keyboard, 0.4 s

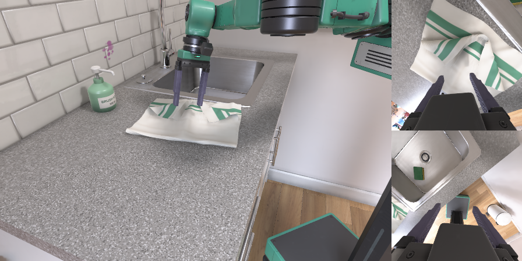R 351 134 987, 0 100 0, 93 0 37, 80. L -27 314 657, -15 97 -19, 89 22 40, 64. Camera 1284, -1 53 85, 100 2 0

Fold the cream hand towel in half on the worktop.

L> a7 f4 s31 i3 e15 l5 z7
